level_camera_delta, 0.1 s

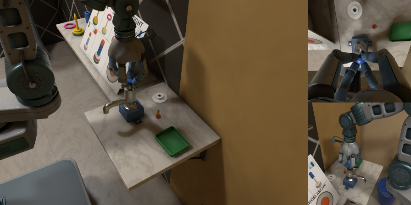R -79 541 670, 0 100 0, -24 0 -97, 14, tips 0 -17 156, 20 0 157, 0 16 157, -14 0 156. Camera 705, 1 69 72, 100 -1 0

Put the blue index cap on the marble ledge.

R500496500500500500486t500522487i466500477m500467477r530500478
